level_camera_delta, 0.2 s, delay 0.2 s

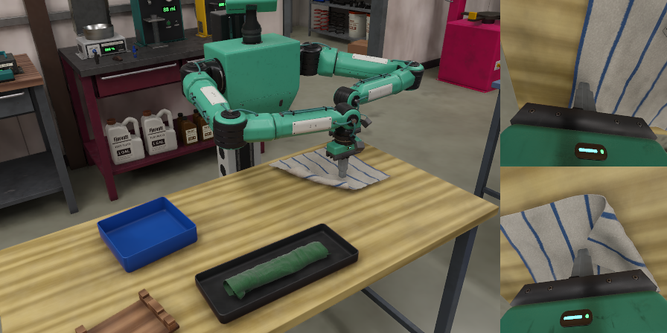R 280 722 1253, 1 100 0, -88 1 -48, 0. L 315 723 1415, 1 100 -1, -87 0 -49, 0. Base. Camera 736, -2 48 88, 100 4 0

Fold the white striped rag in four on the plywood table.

R480501467 L500501500500500500500 B500500500
